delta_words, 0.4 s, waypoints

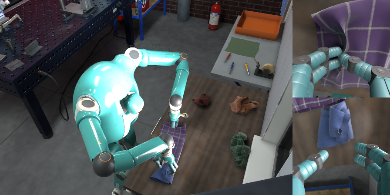R 47 1167 666, 1 100 -1, 87 -1 -50, 44, tips 0 -31 146, 12 30 147, -12 30 147. L 126 1282 1036, 0 100 0, -31 0 -95, 0, tips 0 5 140, 12 -8 143, -12 -8 143. Base. Camera 2078, -3 70 71, 100 4 0

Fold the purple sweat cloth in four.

R up 1t500500500i500500500m500500500 L near 3 tipaway 0t500489495i500511496m500511496 B500500500
